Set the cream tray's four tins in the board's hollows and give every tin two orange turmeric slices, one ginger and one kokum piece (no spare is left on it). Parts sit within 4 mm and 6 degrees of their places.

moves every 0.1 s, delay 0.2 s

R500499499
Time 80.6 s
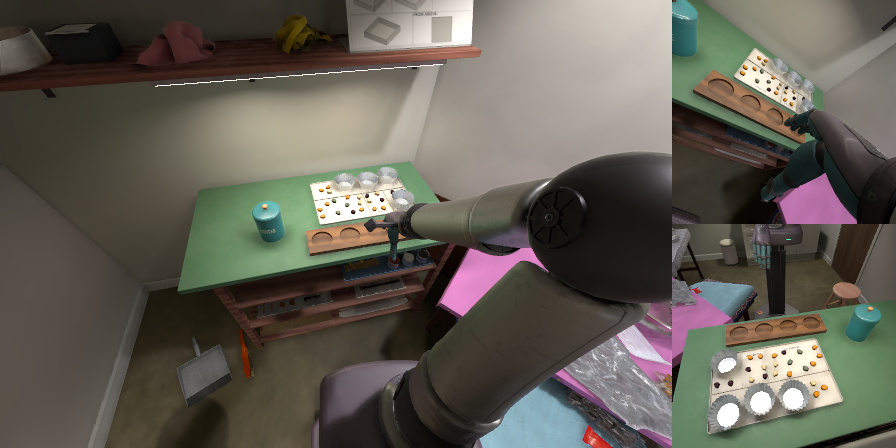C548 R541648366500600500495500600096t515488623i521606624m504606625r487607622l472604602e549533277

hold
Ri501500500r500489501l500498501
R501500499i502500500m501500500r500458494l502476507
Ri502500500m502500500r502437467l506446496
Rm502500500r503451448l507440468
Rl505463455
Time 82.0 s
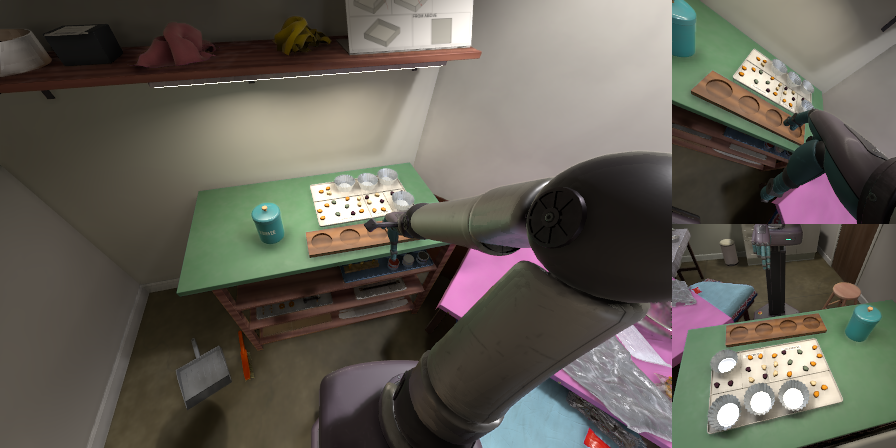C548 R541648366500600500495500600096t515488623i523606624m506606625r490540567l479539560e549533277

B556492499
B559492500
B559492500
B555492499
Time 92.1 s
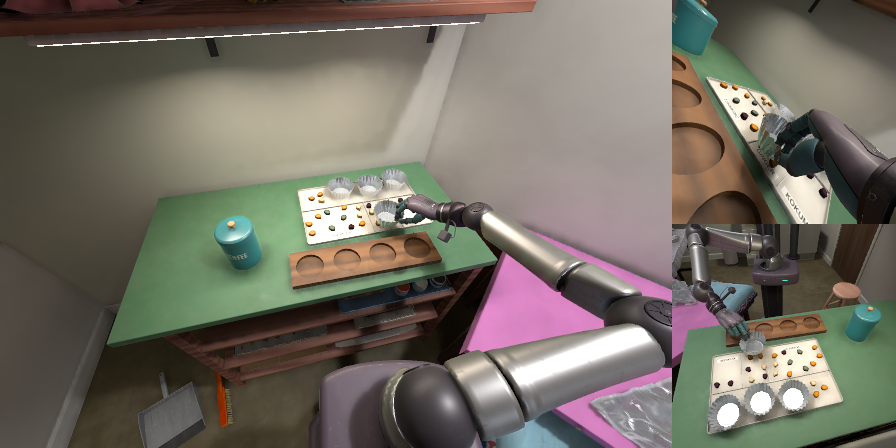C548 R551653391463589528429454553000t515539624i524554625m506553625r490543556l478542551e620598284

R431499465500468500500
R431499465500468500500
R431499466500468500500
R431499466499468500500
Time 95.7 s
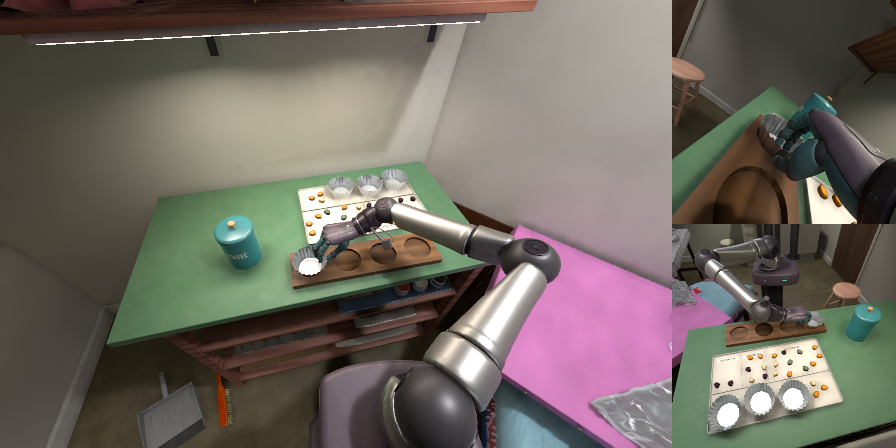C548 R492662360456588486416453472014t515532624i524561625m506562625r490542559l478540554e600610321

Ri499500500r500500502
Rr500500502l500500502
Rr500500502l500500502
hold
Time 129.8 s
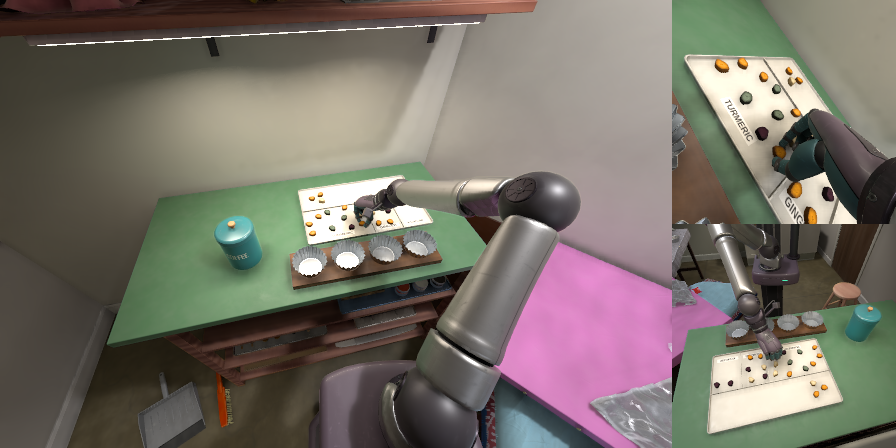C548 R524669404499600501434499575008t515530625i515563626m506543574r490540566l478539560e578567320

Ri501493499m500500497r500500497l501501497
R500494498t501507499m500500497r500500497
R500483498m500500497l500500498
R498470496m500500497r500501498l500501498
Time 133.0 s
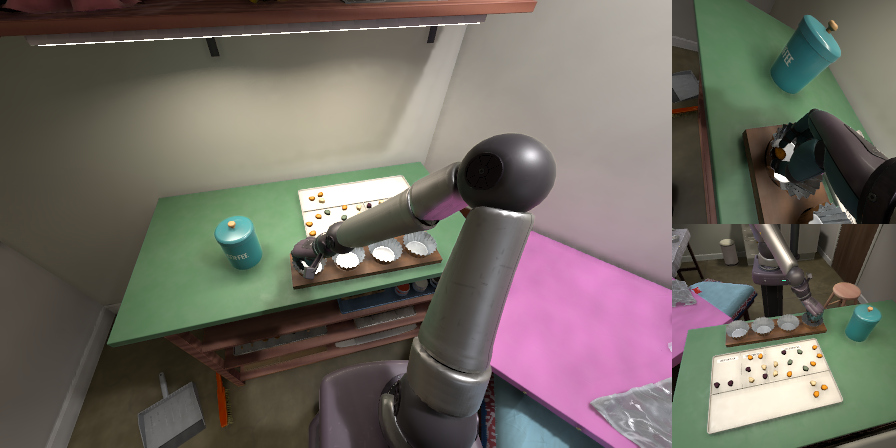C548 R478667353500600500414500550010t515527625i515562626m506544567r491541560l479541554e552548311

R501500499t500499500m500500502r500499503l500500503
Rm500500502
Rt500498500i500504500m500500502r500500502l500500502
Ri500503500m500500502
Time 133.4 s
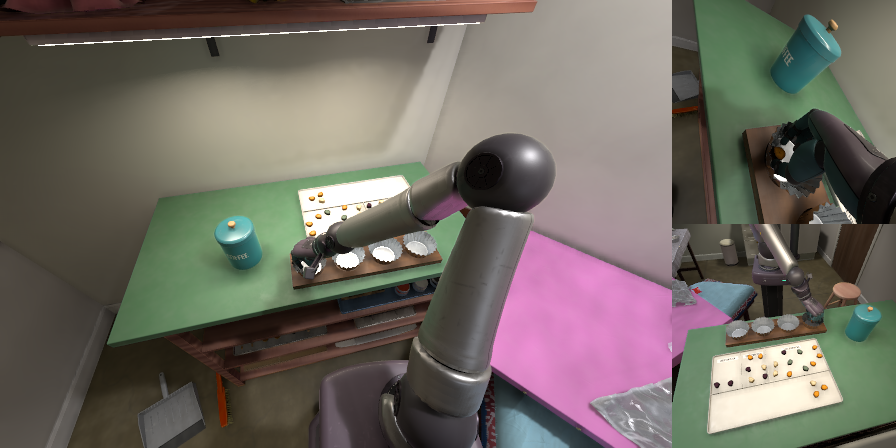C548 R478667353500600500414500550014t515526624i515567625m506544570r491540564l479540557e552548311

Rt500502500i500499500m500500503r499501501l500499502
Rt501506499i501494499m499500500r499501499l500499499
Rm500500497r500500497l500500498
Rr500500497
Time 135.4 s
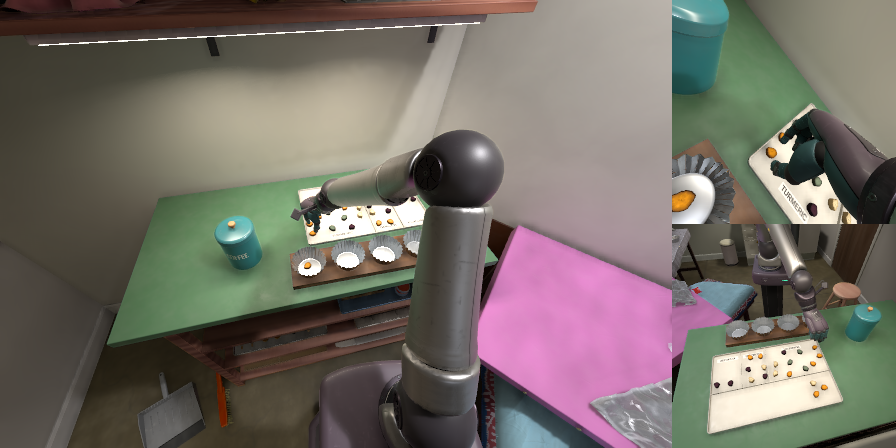C548 R481657389500600499442501582017t515524625i515570626m506543573r490540566l479539559e538547312

hold
hold
R500507501501501501500
R499515503501503501500
R498521503
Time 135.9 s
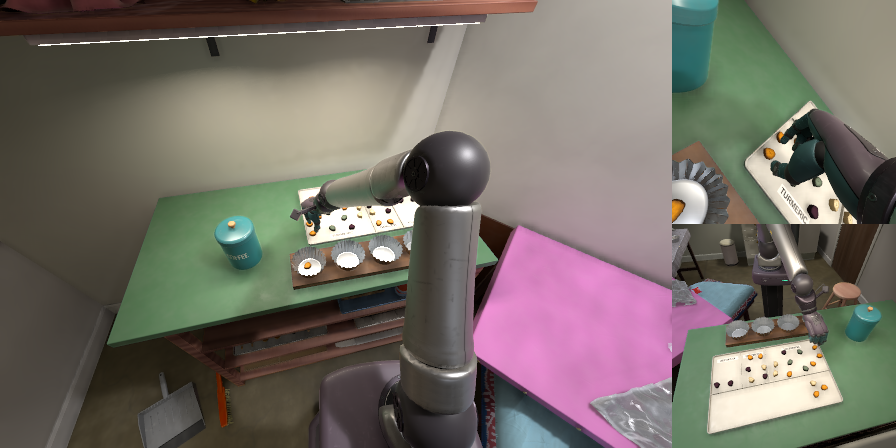C548 R481658391501600500444501583017t515524625i515570626m506543574r490540566l479539560e535548314

R498522503500503500500
R499519502
R500516501t500506500i500494500
R501511500
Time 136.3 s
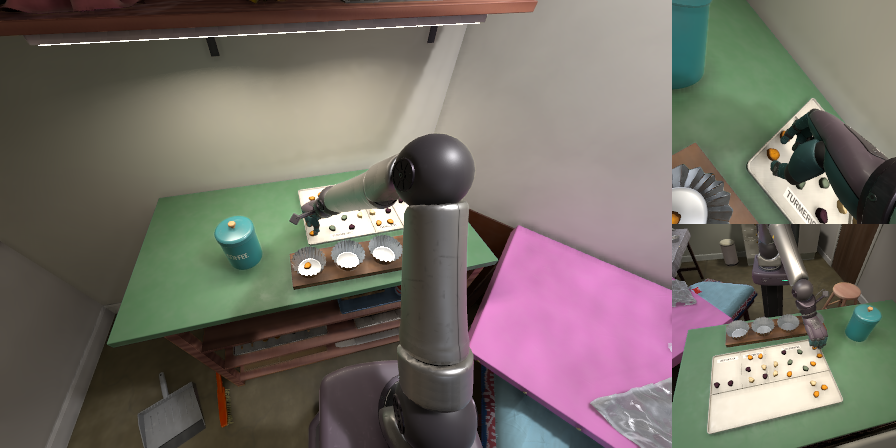C548 R480664392500600500446500584017t515524625i515570626m506543574r490540566l479539560e532551316

R501507499t500506500i500494500
Rt500505500i501493500
R501502499t500505500i501493500
Rt500504498i501495498
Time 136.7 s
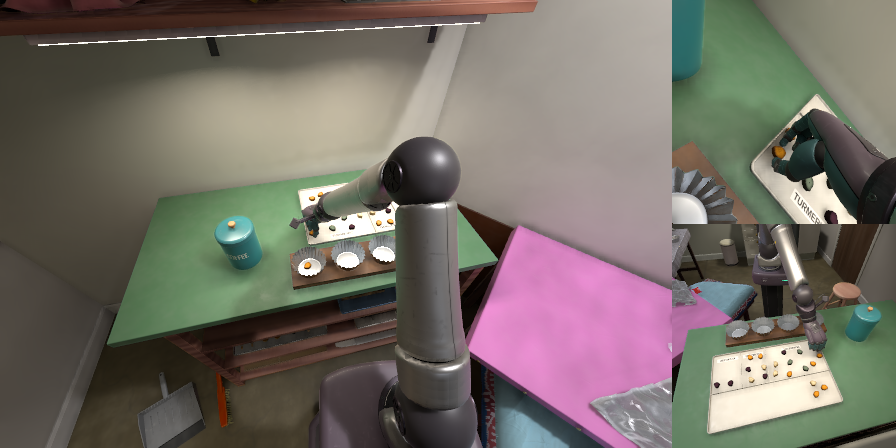C548 R480669392500600500447500585009t515529625i515564626m506543574r490540566l479539560e530553318

Rt500506497i501493497m500500497r500500497l500500497
Rl501500497
Rt500508499i501491498m500500497r500500497
R501494498m500500497r500500497l501501498
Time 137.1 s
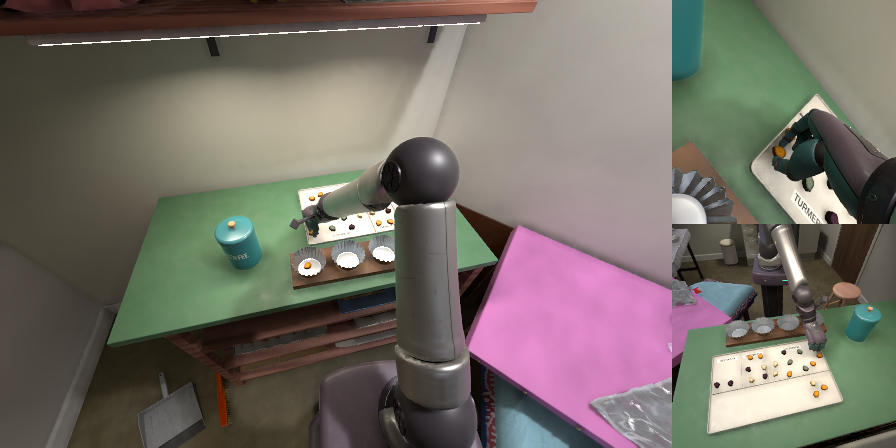C548 R480669392500600500447500585007t515531624i516562626m506543573r490540565l478539559e530553319

R501482498
R502468495500498500500t501507498m500500497r500501498l500500498
R502456489500496500500
R503455474500489500500m500501498r500501498l500501498
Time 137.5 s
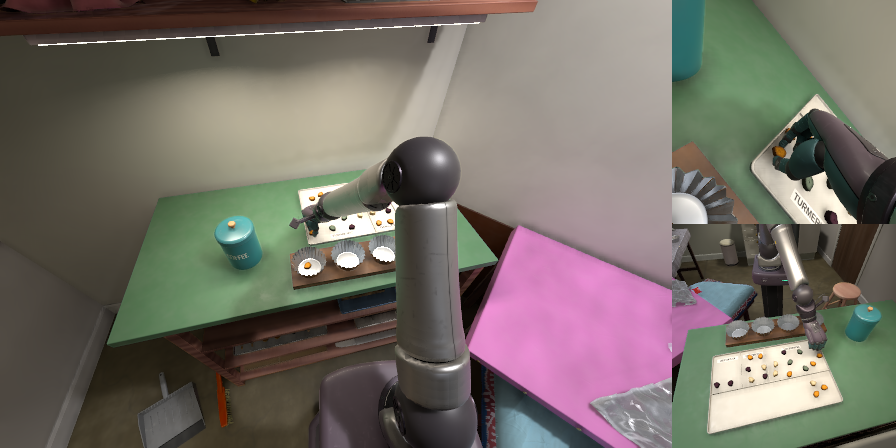C548 R480667392500600500447500585005t515532625i515561626m507544569r490540561l479540555e530552318

R504461456500481500500
R506472440500474500500
R507482431500470500500
R506494434500472500500
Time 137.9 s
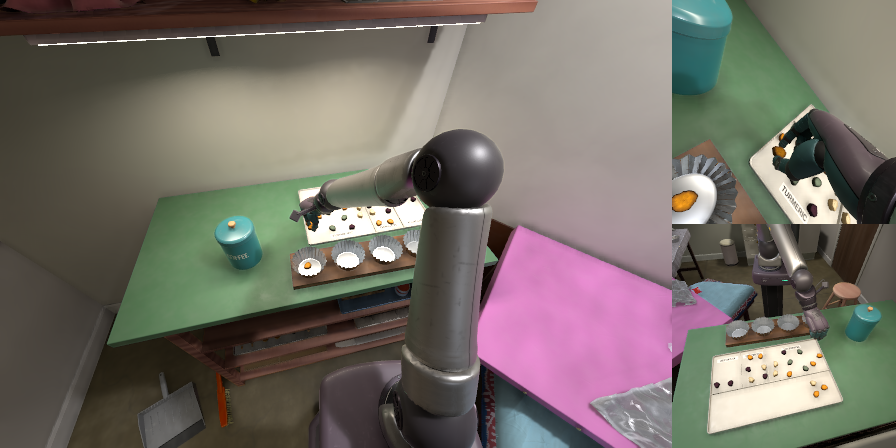C548 R480656388500600500441500581006t515532624i515561626m507544567r490541559l479541554e539546310

R505506447500477500500
R503518464499484501500
R502527480499491501500
R501530490
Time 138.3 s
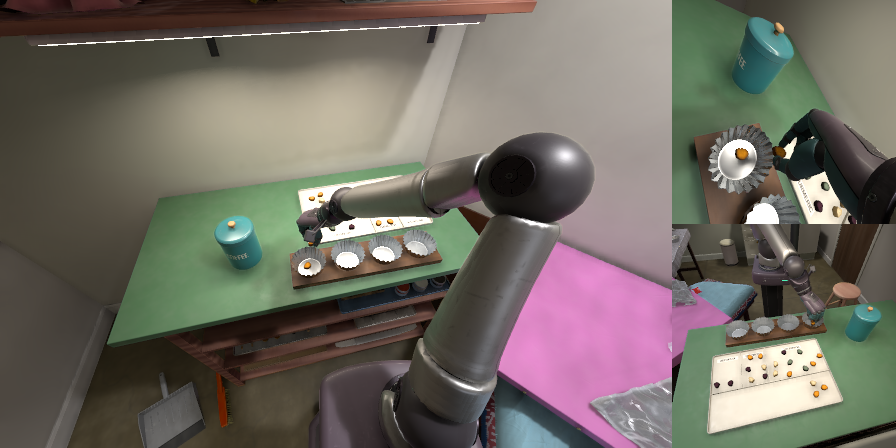C548 R482651366501600501418500557006t515532624i515561626m507545567r490541559l479541553e556544304

R501528495
R500524497
R501520499
R501516499
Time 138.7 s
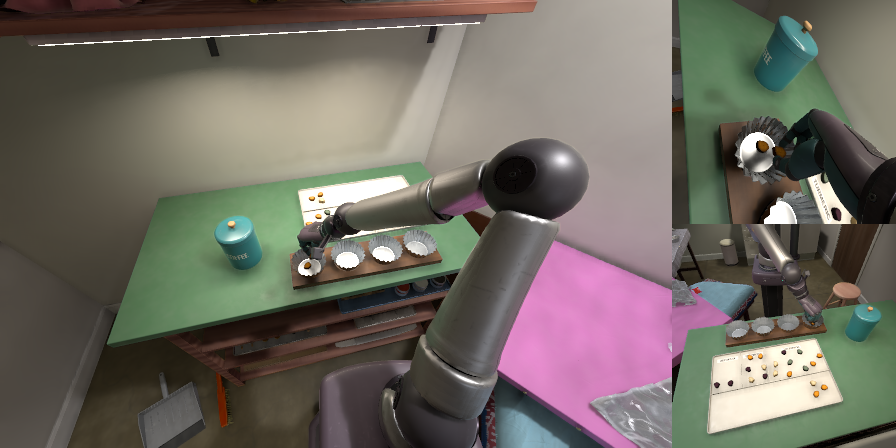C548 R483660361500600500414500551006t515532624i515561626m507545567r490541559l479541553e559548309

R501511499
R501507499t501504499i501496499
Rt500501500i500501500
Rt500498500i500502500
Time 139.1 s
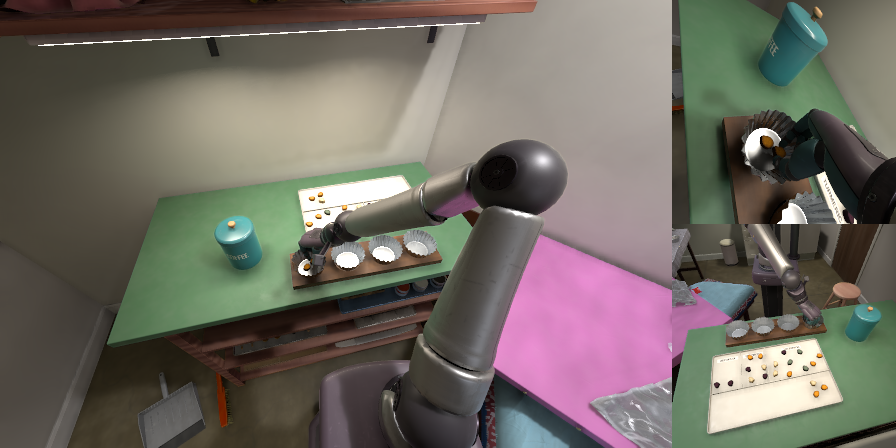C548 R483666360500600500414500551006t515532624i515561626m507545567r490541559l479541553e558551313

Rt500496500i499504500
Rt500495500i499506500m500500502r500500502l500499501
Rt500495500m500500503r500499504l500498503
Rm499501505r500499505
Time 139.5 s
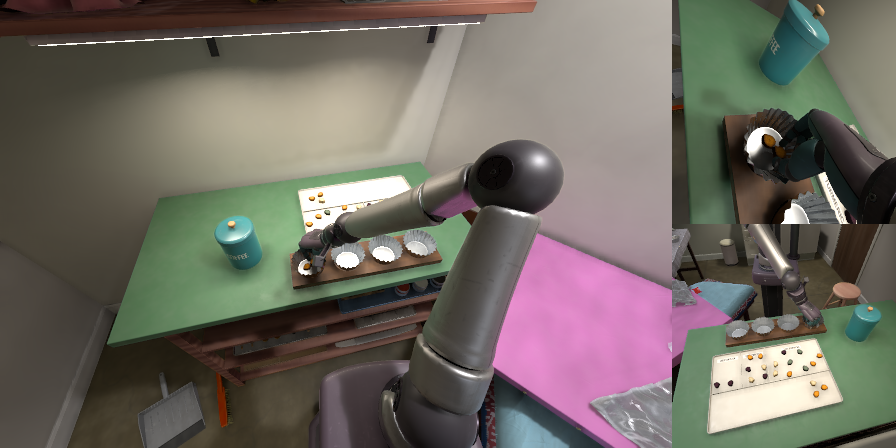C548 R483666361500600500414500551009t515529625i516563626m507545567r490541559l479541553e558551314

Rt500496500i500503499m499501506r500499504l501498503
Rt500496500m500500505l500500502
Ri500501500m500500506r500500502l500500502
Rt500495501i500498501m500500505
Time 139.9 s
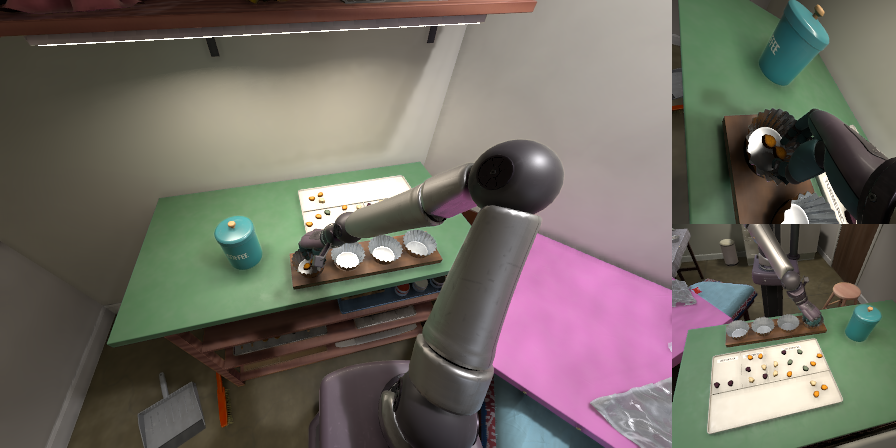C548 R483666361500600500414500551013t515528624i515568625m506544571r491540564l479539556e558551314

Rt500497501m500500503l500500502
Rt500502500i500497499m500500499l500500501
Rt501506499i501494498m500499497r499500497l500501498
R501499499i500496499m500499497l501500497
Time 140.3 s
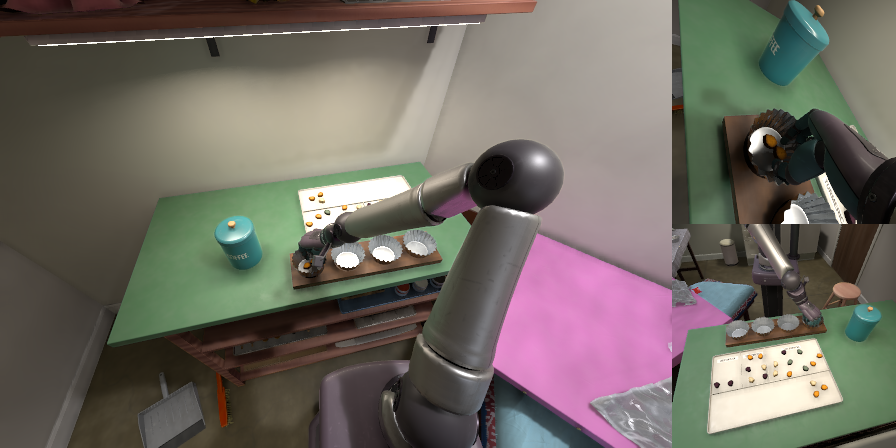C548 R482666361500600500414500551014t515526624i515568626m506543576r491540566l479539559e558551314

R501488499m500500497r500500497l501501497
R501475500i500499500m500500498
R500462503500502500500t499500500m500500501r500500501l500500501
R499456508500505500500t500498500i501501499
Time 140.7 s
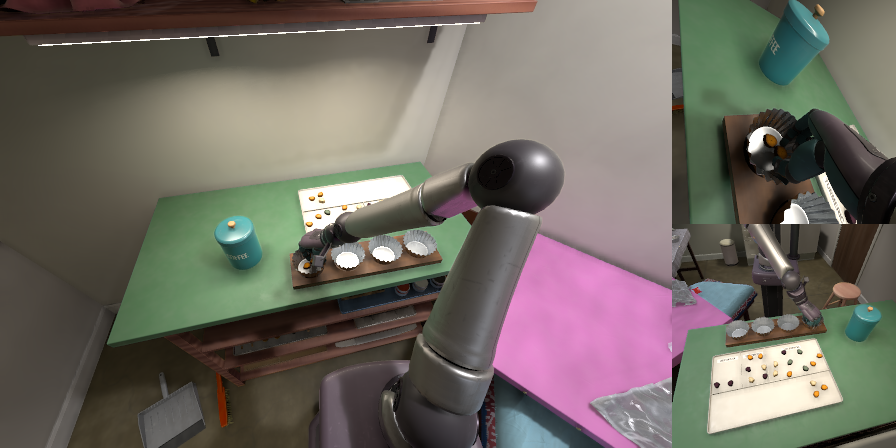C548 R483666360500600500414500551007t516530623i515564625m506542573r490540563l479539556e558551313

R497462520500513500500t500497500i500502500
R496473533500521500500
R494487544500528500500t500497500r500500501l500500501
R492495552500533500500t500497501i500503501m500501500e438494501
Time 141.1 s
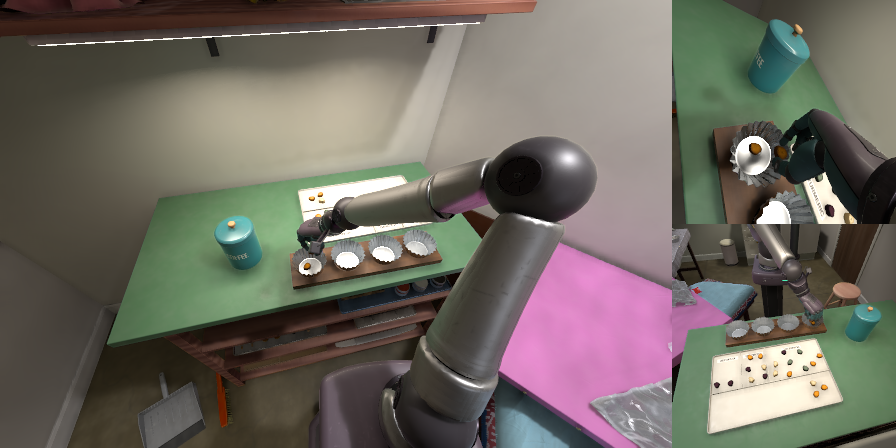C548 R482654363500600500417500555010t515529623i516565624m506542574r490540564l479539557e557545305

R491500555501535500500t500497501i500503501r500500502l500500502e431500505
R491502557501536500500i499503500e426506506
R492505556502535500500t500499500
R492508554502534499500
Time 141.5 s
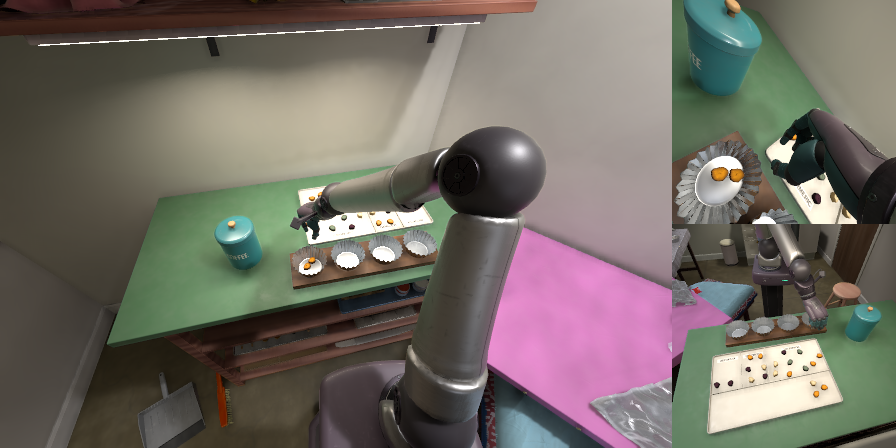C548 R480651379500600498440501580015t515525624i516568625m506543574r490540565l478539558e540542305

R494513544502528499500
R495518533502521499500
R498516520502513499500l501500500
hold
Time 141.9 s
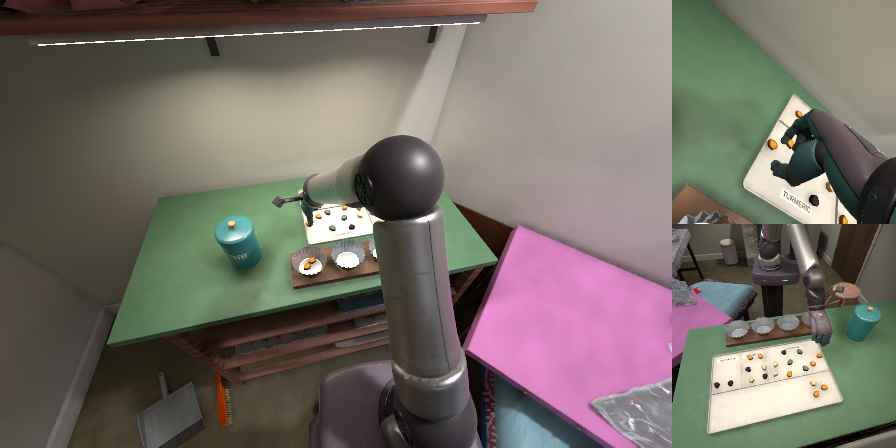C548 R477654396500600499473501596017t515524624i515569625m506543574r490540566l478539559e517547308

hold
hold
R501500499500500500500
R501500499
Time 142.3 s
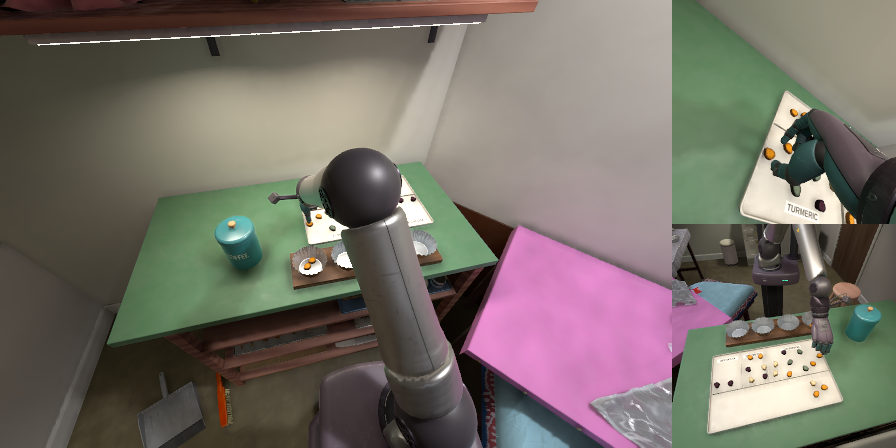C548 R477658401501600500484500599017t515524624i515569625m506543574r490540566l479539559e509551309

hold
R501503500
R500510502
R500517504
R500520504
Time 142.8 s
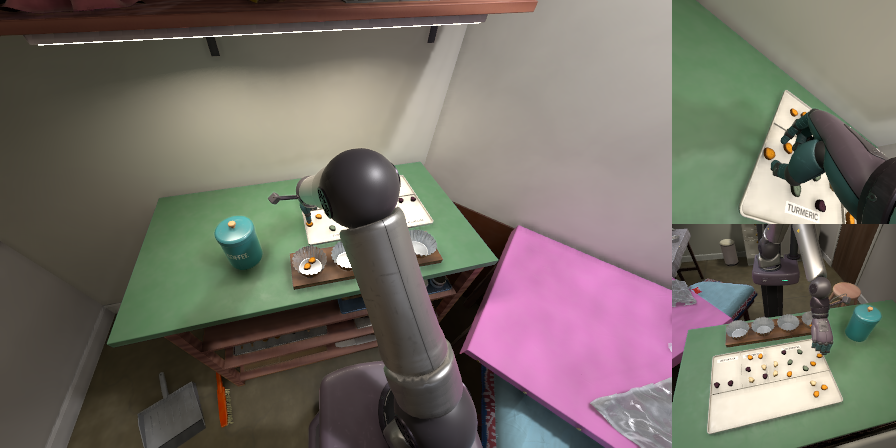C548 R476658401501600500484500599017t515524624i515569625m506543574r490540566l479539559e508552309

R501520504
R501518502
R501515500t500504500i500496500
R501510499
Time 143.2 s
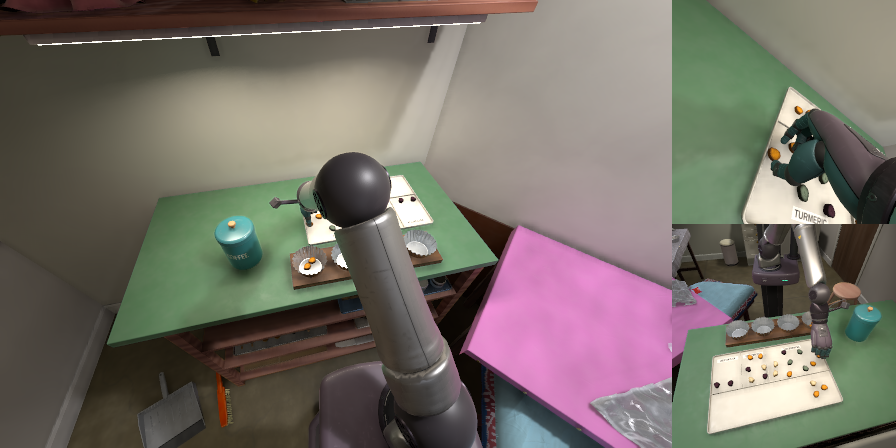C548 R476664403501600500484500599017t515524624i515569625m506543574r490540566l479539559e506555312

R501506499t500504500
Rt500504500i500496500
hold
Rt500504500i500496500
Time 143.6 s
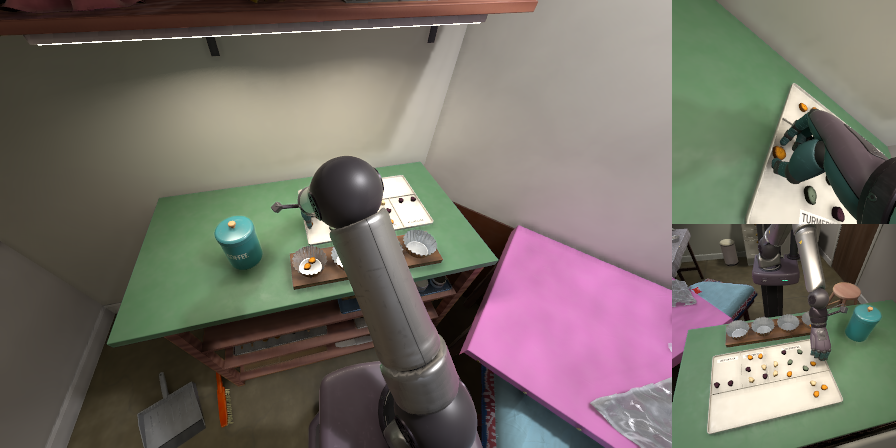C548 R476669403501600500484500599011t515528624i515566625m506543574r490540566l479539559e505557314

Rt499504500i500495500
Rt500501500i500498500
R501500499t501504498i501494498m500500498r500500498l500500498
R501490499m500500497r500500497
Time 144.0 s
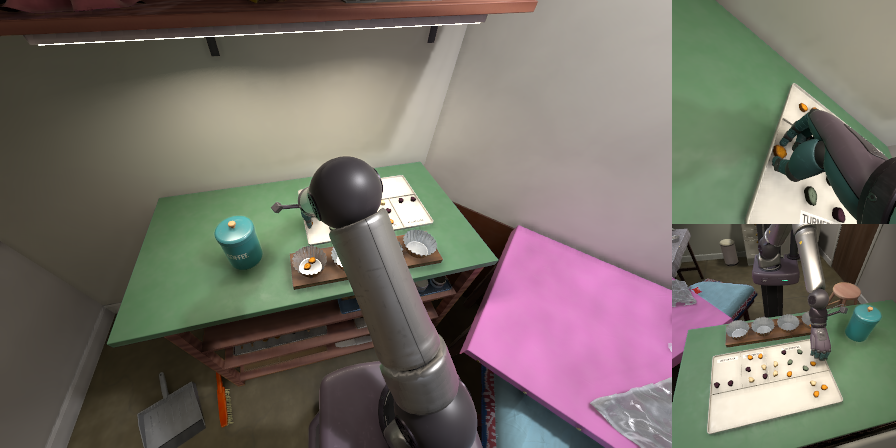C548 R476669403500600500484500599008t515531625i515564626m506543574r490540566l479539559e505557314

R501476498t501506498i501493498m500500497r500500497l500500497
R503459496500498501500t500507499m500500497r500500497
R507448491500495501500m500500497r500500497l501501498
R516446479499486500500m500500497l501501498
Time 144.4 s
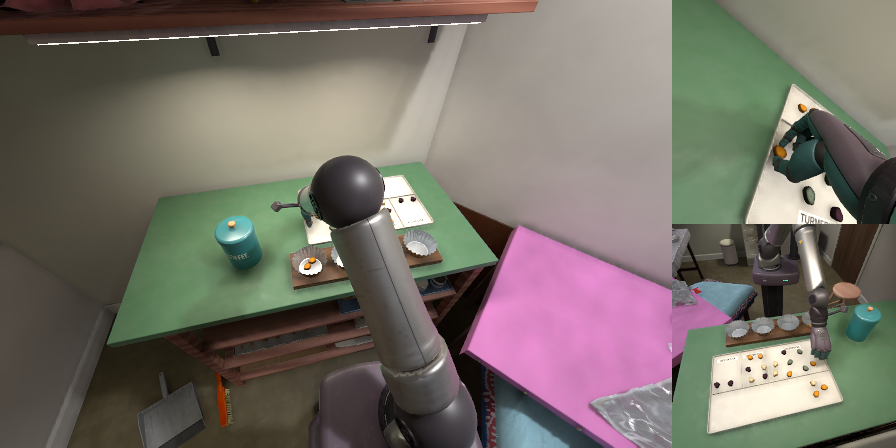C548 R476666403501600500484500599007t515531624i515562625m506544571r490540563l479539557e506556313

R526449466499477500500
R533458455500470500500t501506499m500500498r500501498l500501498e581468474
R537466449500466500500e579474470
R538477445500464500500e573482469
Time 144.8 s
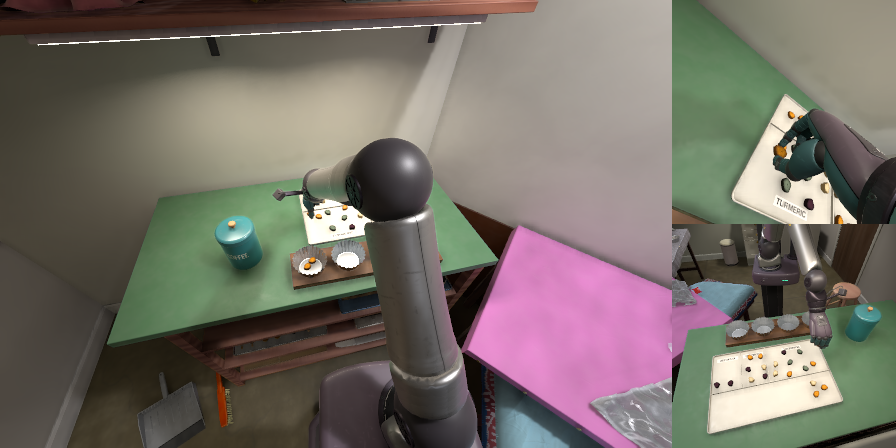C548 R480651398500600499472501596006t515532624i515562625m507544568r490540561l479540555e521546307

R539487443500463500500e566488470
R540498442500463501500e560494472
R542509439500462501500e560500477
R540521442500464501500e557507486
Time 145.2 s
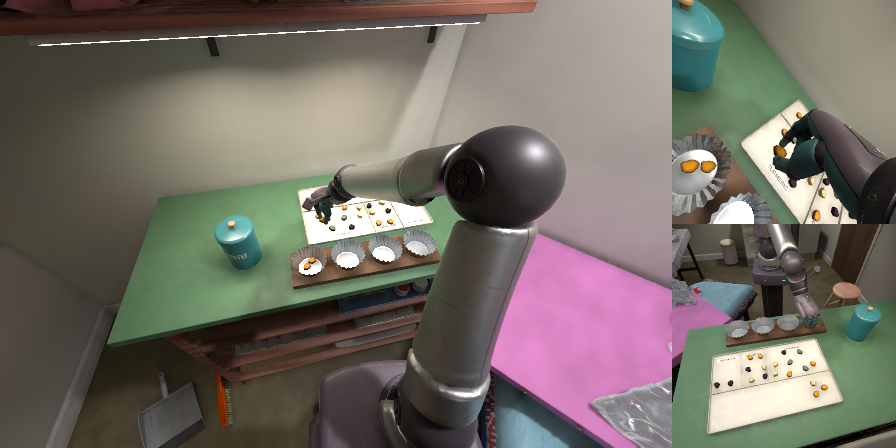C548 R492642381501600499439501579005t515532624i515562625m507544566r490541559l479541553e544539298

R532532453500471501500
R522538468500480502500
R511538482
R505535491
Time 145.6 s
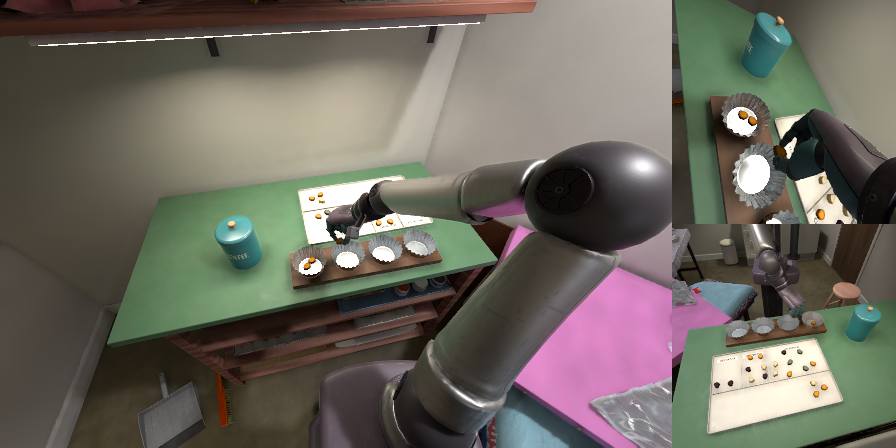C548 R505647364501600500413501550005t515532624i515562625m507544566r490541559l479541553e562540293

R502531496500498500500
R501526498
R500521499
R500516499
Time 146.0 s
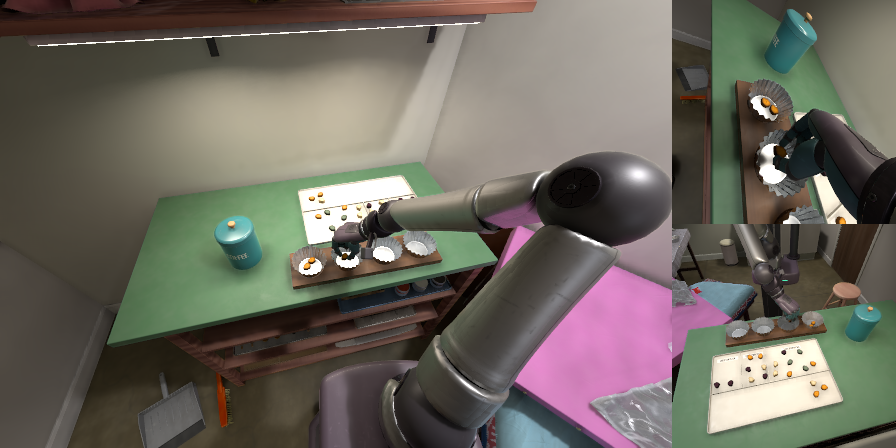C548 R507659359500600500409500541005t515532624i515562625m507544566r490541559l479541553e570546299

R500512499
R500507499t501503499i500497499
Rt500501500i500499500
Rt500498500i500502500
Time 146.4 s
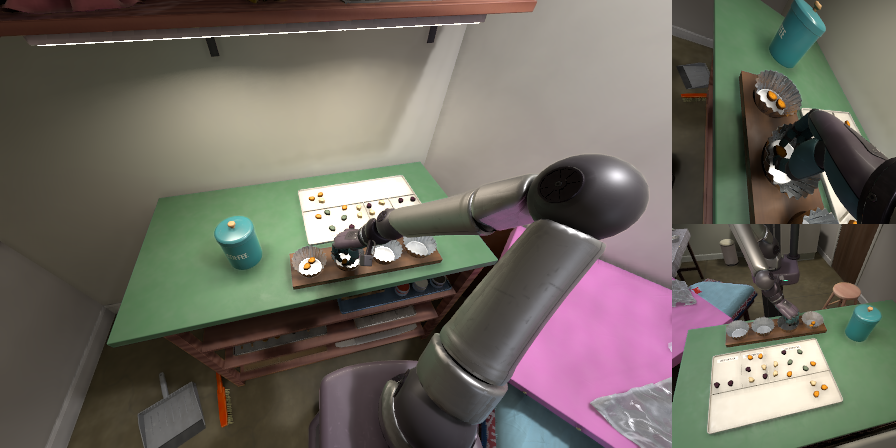C548 R507666359500600500409500541005t515532624i515562625m507544566r490541559l479541553e572550304

Rt500496500i500504500
hold
Rt500497500i500501500m500500501r500500501l500500501
Rm500500502r500500502
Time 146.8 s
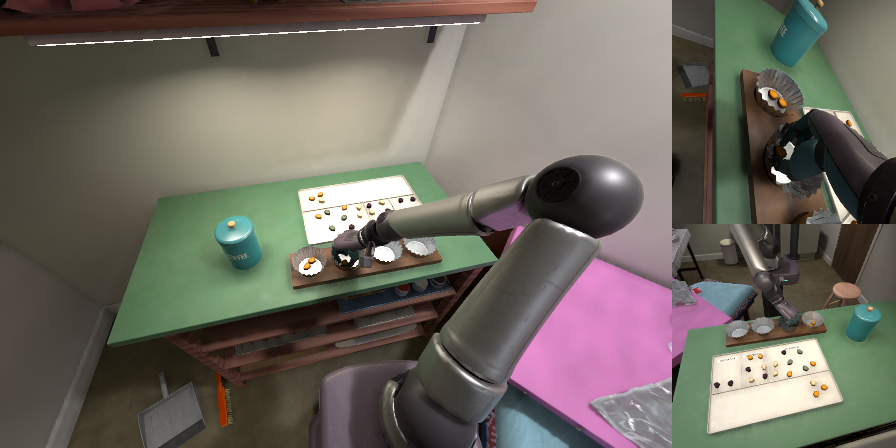C548 R507666359500600500409500541009t515530625i515565625m507544566r490541559l479541553e573551305

Rm500501504l500500503
Ri499500500m500501504r500500502l500498505
Rm500501503r500500502l501498503
Rm500500502r500500502l501499503
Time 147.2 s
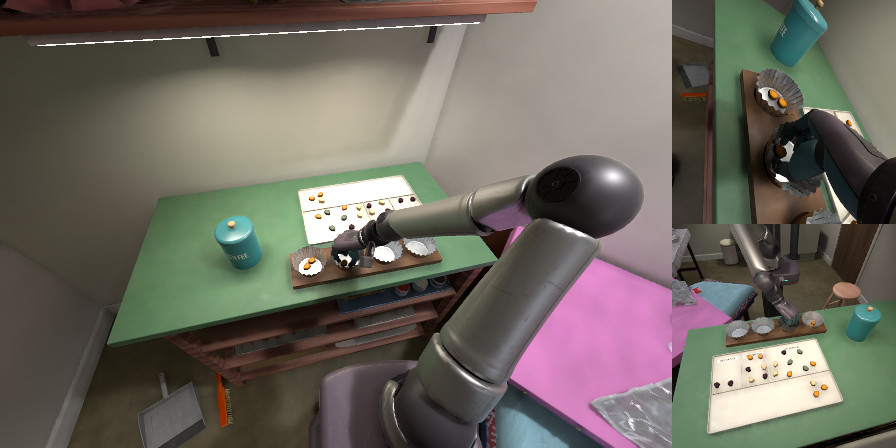C548 R507666359500600500409500541013t515527624i515566625m507544569r490541561l478541555e573551305

R501500499m500500502r500500502
Rr500500502
Rm499500502r500500502
R500495499
R500483499m500499501r500500502
R499469501500501500500t500497500i500503500
